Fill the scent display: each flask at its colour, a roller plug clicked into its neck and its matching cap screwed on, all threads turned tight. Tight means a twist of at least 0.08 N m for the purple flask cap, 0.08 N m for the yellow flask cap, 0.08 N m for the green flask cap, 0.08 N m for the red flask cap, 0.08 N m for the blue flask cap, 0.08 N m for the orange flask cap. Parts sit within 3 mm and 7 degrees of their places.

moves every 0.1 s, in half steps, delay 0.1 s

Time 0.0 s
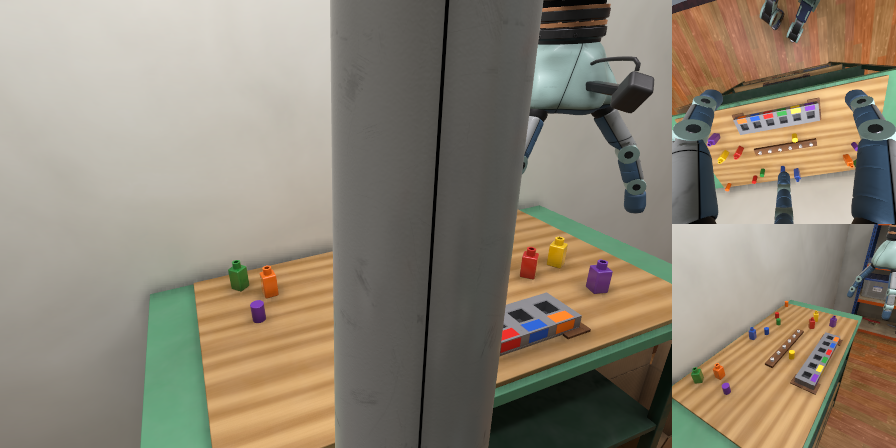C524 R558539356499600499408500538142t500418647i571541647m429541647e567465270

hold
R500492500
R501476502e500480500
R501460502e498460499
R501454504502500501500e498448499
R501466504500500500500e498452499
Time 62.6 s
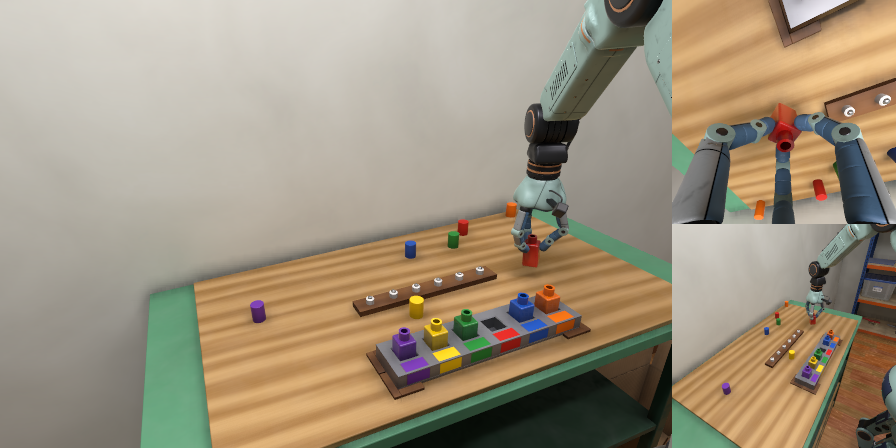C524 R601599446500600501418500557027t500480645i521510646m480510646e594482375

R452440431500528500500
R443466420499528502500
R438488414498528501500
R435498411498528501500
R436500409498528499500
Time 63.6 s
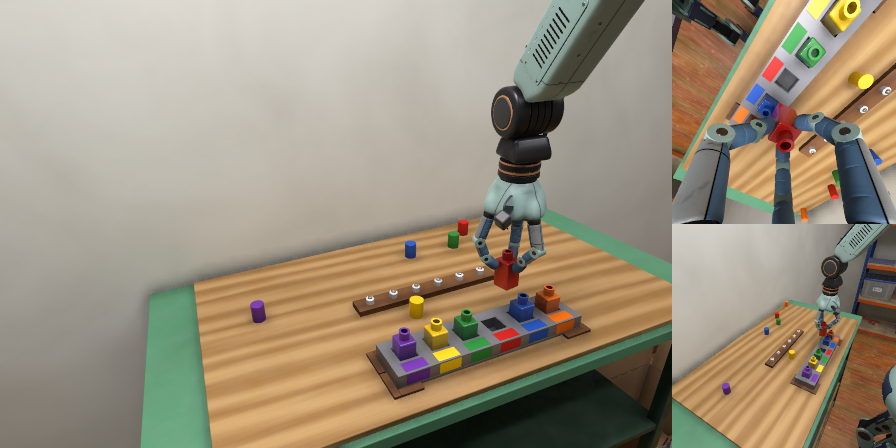C524 R570592403501600501458499591027t500480645i520510646m480510646e581464348

R487554481499514502500
R497532495499508502500
hold
hold
hold
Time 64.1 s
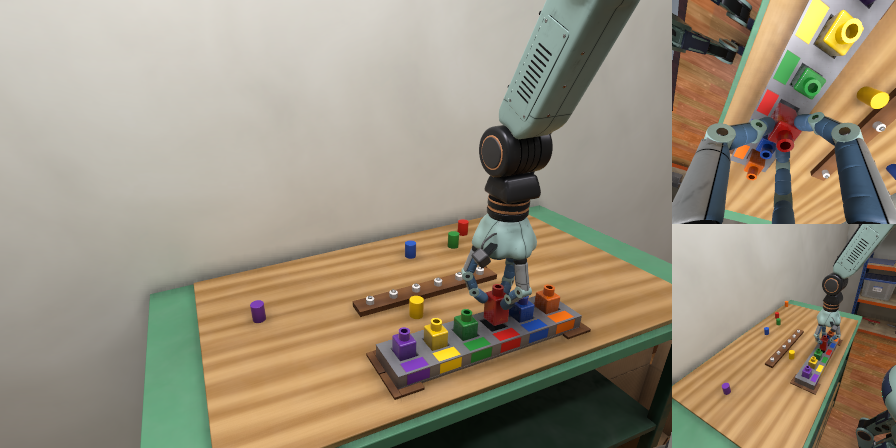C524 R567601399501600500467500594027t500480645i521510646m480510646e579466352

hold
R499502502506504500500
R499506502512508502500
R498508499510506501500
R501510498
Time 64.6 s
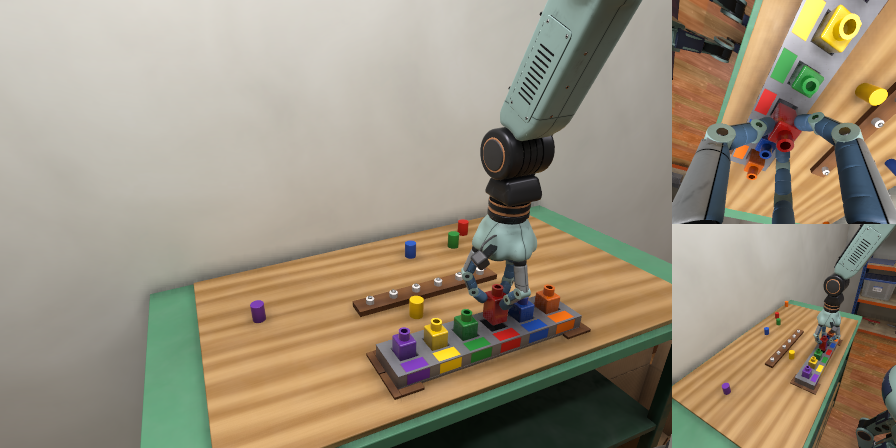C524 R567602399500600506471495595027t500480645i521510646m480510646e579466351

R500510500
R500510500
R500510500
R500510500
R500510500
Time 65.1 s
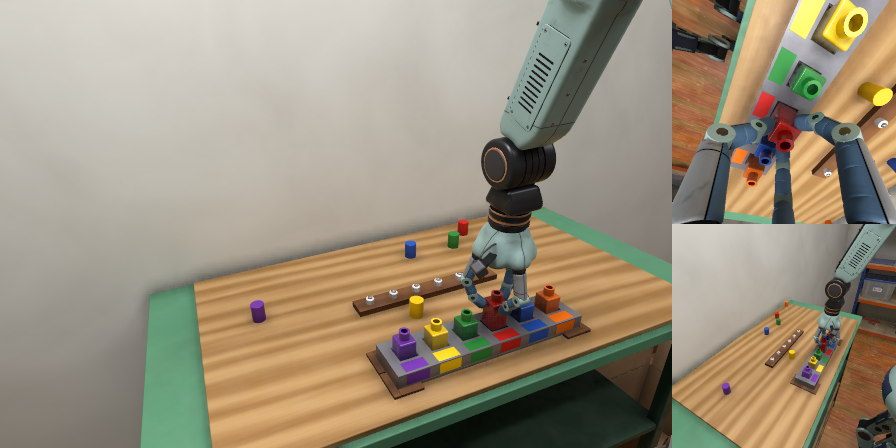C524 R567605399500600507471494595027t500480645i521510646m480510646e578467354

R500510500
R500510500
R500510500
R500510500
R500508500
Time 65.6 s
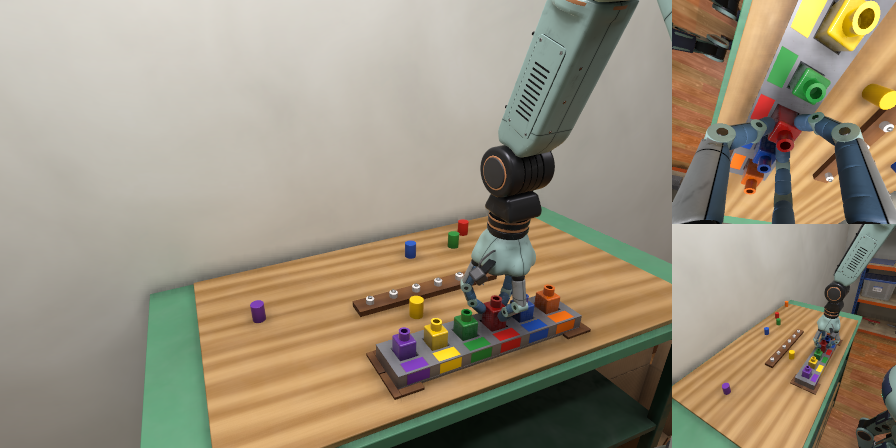C524 R567608399500600507471494595027t500480645i521510646m480510646e577469356

R500508500
R501510498
R500510500
R500510500
R500510500
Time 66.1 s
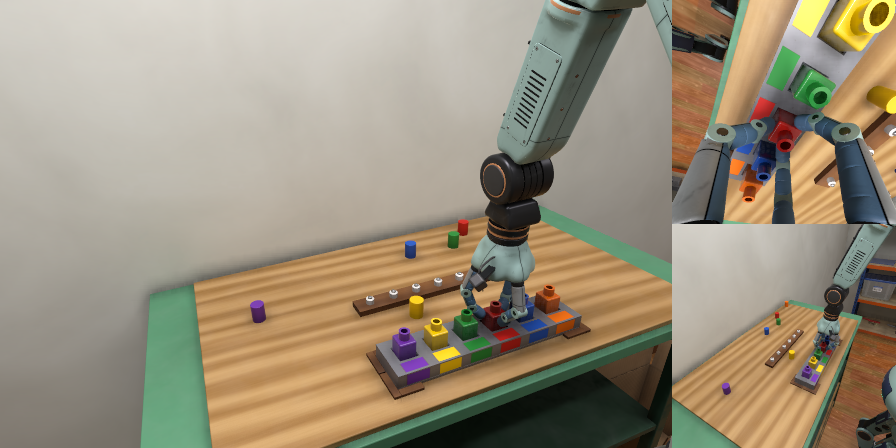C524 R567610399500600507471494595027t500480645i520510646m480510646e577470358

R500514500
R500498500t500510496i480490490m521490489
hold
hold
hold
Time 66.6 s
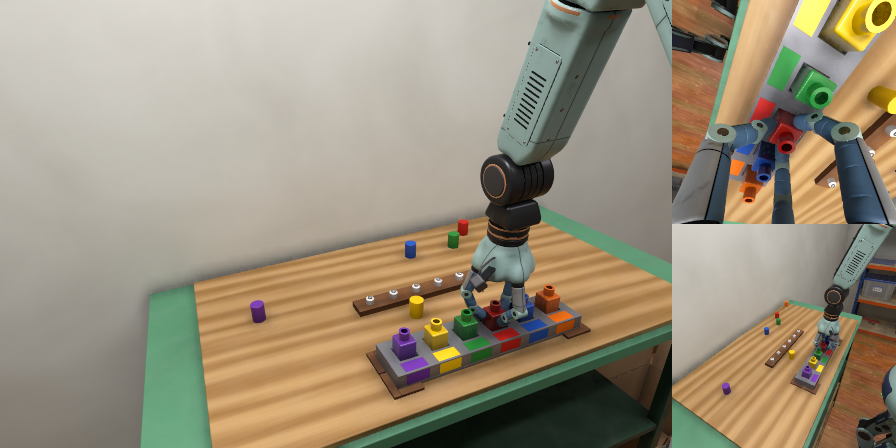C524 R567610399501600506471494595026t500481645i521508646m480509646e577470358

hold
Ri479492490m521492489
Rt500506497i487495494m513495494
Rt500501499i498499499m502499499
R498498499t500498500i501501500m499501500
R500496500t500496500i503502500m497502500
R500494500t500493501i504503500m496503500
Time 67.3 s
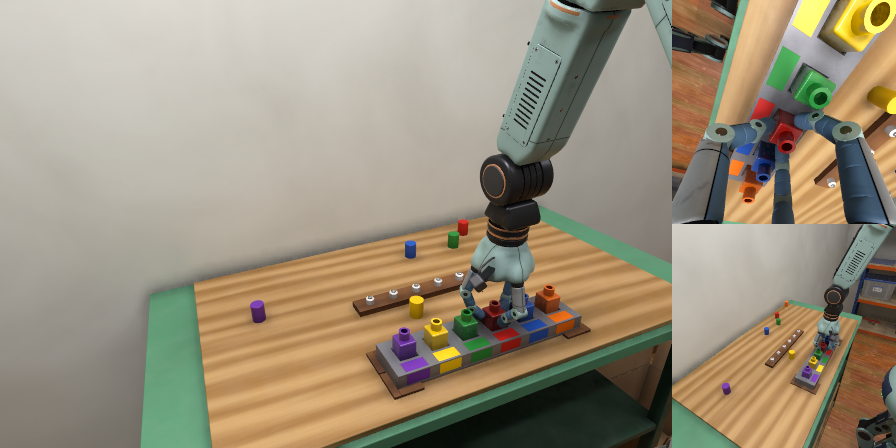C524 R567610399500600507471494595031t500479645i523509646m478510646e577470357

R500490500t500493501i504505500m495504500
R500480500t500494501i502504500m497504500
R498462499500502500500i500503501m498503501
R483450507498508499500
R451452525498514501500
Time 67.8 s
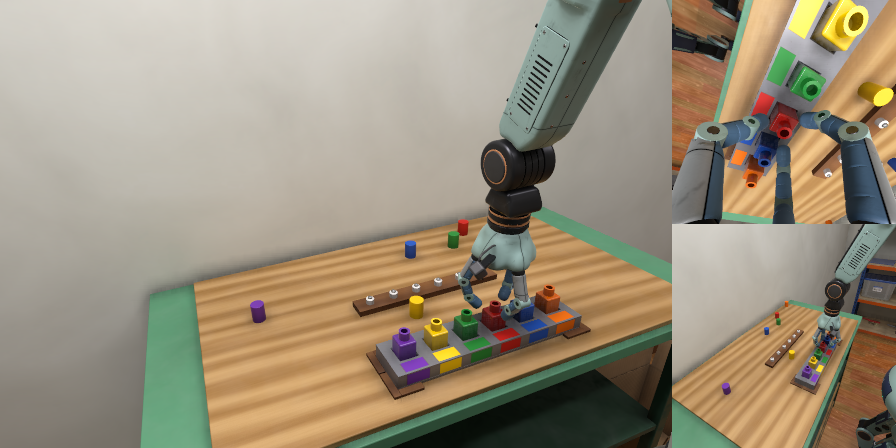C524 R566602400501600506473494596043t500471646i526514647m474515647e578466351

R423464541498520501500
R408480547498522501500
R401492549498522501500
R401500549497522503500
R401502549497522503500
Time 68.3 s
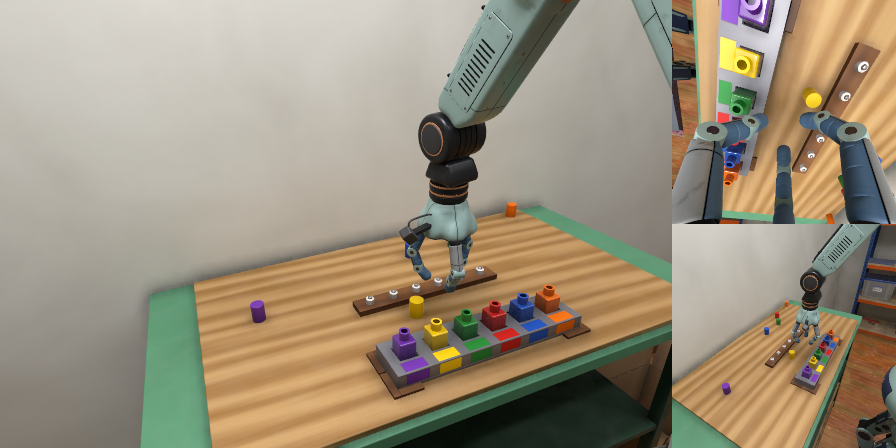C524 R542597412501600503493497600043t500471646i526514647m474515647e568471357

R401506549498522501500
R406516547498522501500
R414538543499522504500
R431556535499520504500
R463560520499516502500
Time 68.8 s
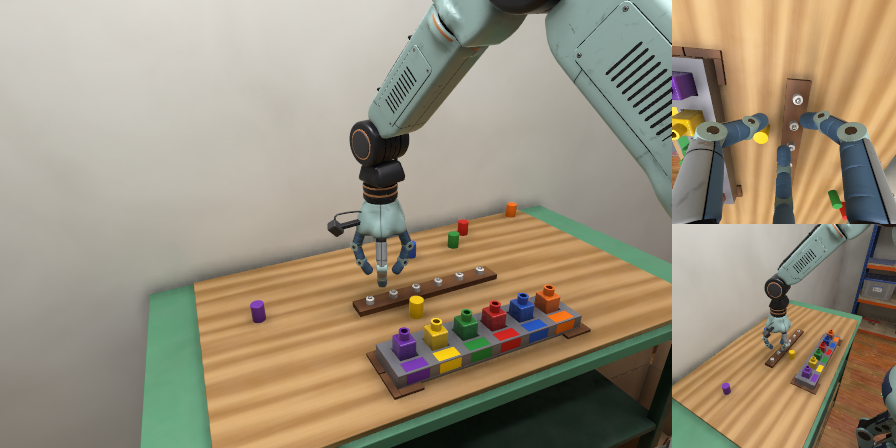C524 R518604424500600500514500599043t500471646i525514647m474515647e554486368

R487548509499512502500
R498526501
R500506500
hold
hold
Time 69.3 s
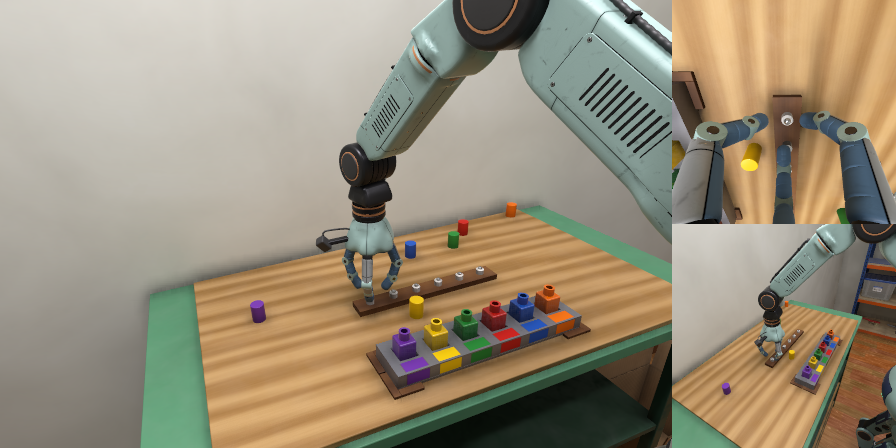C524 R516611425500600500519500598043t500471646i525514647m474515647e552491371

R499502502t500504501i495497500m505497500
R497504503
R496508505501500498500t500504501i495497500m505497500
R497510503t500502499i497499499m503499499
R498510501t500506498i493496497m507496497
R500508500t500502499i499499499m501499499
